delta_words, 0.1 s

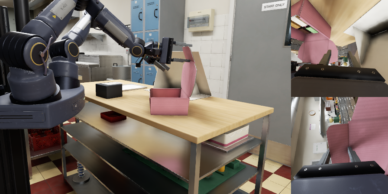R 188 5 982, 100 9 -4, -9 100 0, 55. L 111 92 1223, 73 58 -36, 44 0 90, 53. Base. Camera 1103, 0 20 98, 100 -1 0

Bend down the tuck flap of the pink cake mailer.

R left 13 down 12 tipaway 0 close 1 L right 0
